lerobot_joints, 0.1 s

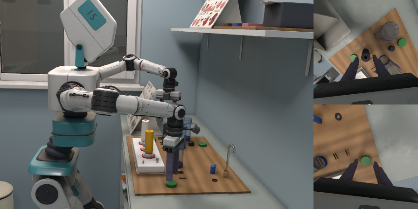R joints 111 62 -120 98 -82 78 -122, 462 -366 59, 0 0 -100, -43 -90 0, 59. L joints 110 34 -109 88 -73 84 -65, 510 181 133, 0 0 -100, 90 -43 0, 53. Torso joints 327. Base. Camera 252 -1618 619, 11 97 -22, 99 -10 5
{"right_j1.pos": 110.9, "right_j2.pos": 62.2, "right_j3.pos": -119.9, "right_j4.pos": 97.8, "right_j5.pos": -81.6, "right_j6.pos": 77.6, "right_j7.pos": -122.2, "right_grip.pos": 46, "left_j1.pos": 110.5, "left_j2.pos": 33.7, "left_j3.pos": -109.2, "left_j4.pos": 87.6, "left_j5.pos": -72.7, "left_j6.pos": 83.7, "left_j7.pos": -65.3, "left_grip.pos": 41, "t1.pos": 326.8, "forward.pos": 0.0, "left.pos": 0.0, "turn_left.pos": 0.0}

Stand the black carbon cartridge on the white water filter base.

{"right_j1.pos": 110.9, "right_j2.pos": 62.1, "right_j3.pos": -119.9, "right_j4.pos": 97.8, "right_j5.pos": -81.6, "right_j6.pos": 77.6, "right_j7.pos": -122.2, "right_grip.pos": 46, "left_j1.pos": 110.2, "left_j2.pos": 33.7, "left_j3.pos": -109.2, "left_j4.pos": 87.7, "left_j5.pos": -72.9, "left_j6.pos": 83.4, "left_j7.pos": -65.3, "left_grip.pos": 41, "t1.pos": 326.7, "forward.pos": 0.1, "left.pos": 0.1, "turn_left.pos": 0.0}
